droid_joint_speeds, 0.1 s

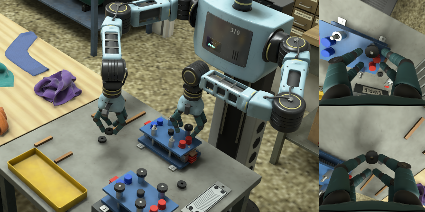R joints 88 24 -94 73 -90 85 -73, 552 -108 111, -1 0 -100, 54 -84 0, 23, tips 18 -19 131, 19 20 131, -19 9 128, -19 -9 128. L joints 79 34 -87 120 -100 92 -162, 364 67 110, 0 0 -100, -38 93 0, 39, tips 18 28 131, 19 -28 131, -19 -27 131, -19 27 131. Torso joints 744. Base. Camera 1442 818 1125, -63 -52 -58, -68 73 9

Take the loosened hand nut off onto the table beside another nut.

[-0.26, -0.24, -0.06, -0.45, -0.12, -0.24, 1.75, 0.93, 0.000, 0.000, 0.000, 0.000, 0.000, 0.000, 0.000, 0.000, 0.000, 0.000, 0.000, 0.000, 0.00, 0.01, 0.00, 0.01, 0.01, 0.01, -0.01, 0.65, 0.000, 0.000, 0.000, 0.000, 0.000, 0.000, 0.000, 0.000, 0.000, 0.000, 0.000, 0.000, 0.000, 0.000, 0.000, 0.00]
